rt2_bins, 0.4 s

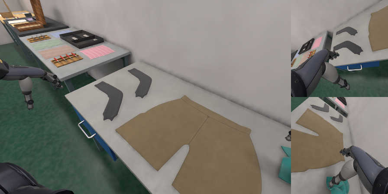R 431 -360 1023, 0 0 -100, 71 71 0, 96, tips 15 -12 123, 21 106 124, 4 106 125, -13 107 122, -28 104 102. L 329 485 1070, 0 0 -100, -100 0 0, 96, tips 15 12 123, 21 -106 124, 4 -106 125, -13 -107 122, -28 -104 102. Base. Head 20 42. Camera 129 29 1370, 70 26 -67, 34 -94 0

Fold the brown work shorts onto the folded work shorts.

0 128 127 128 128 128 128 0 128 128 128 128 128 128 128 128 128 128 128 128 128 128 128 128 127 128 128 128 128 0 128 128 128 128 128 128 128 128 128 128 128 128 128 128 128 131 128 135 128 128
